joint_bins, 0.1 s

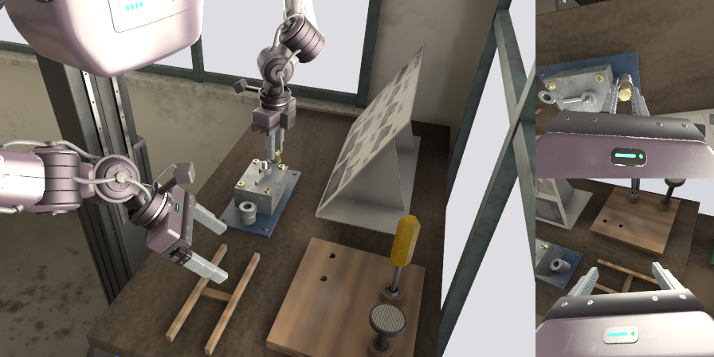R joints 45 71 -110 132 14 -34 -128, 328 -111 937, 52 44 -73, 64 -77 0, 98. L joints -6 68 -39 134 -72 -46 134, 202 236 898, 0 0 -100, -2 100 0, 23. Torso joints 859. Base. Camera 688 -482 1463, -46 66 -60, 82 57 0

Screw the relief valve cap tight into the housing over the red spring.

128 128 128 128 128 128 128 228 131 129 125 128 129 129 89 41 128 128 128 128
